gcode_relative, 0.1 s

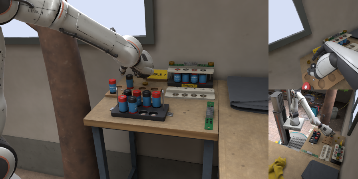R 662 -275 99, 60 49 -64, 63 -78 -1, 23, tips 21 35 177, 22 97 178, 9 62 105, -14 57 94, -30 55 85. Base. Camera -345 -410 438, 91 11 -39, 9 -99 -7

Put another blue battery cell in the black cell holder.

G91 G1 X-0.3 Y-0.3 Z-3.3 A0.0 B0.0 C0.0 S23.1
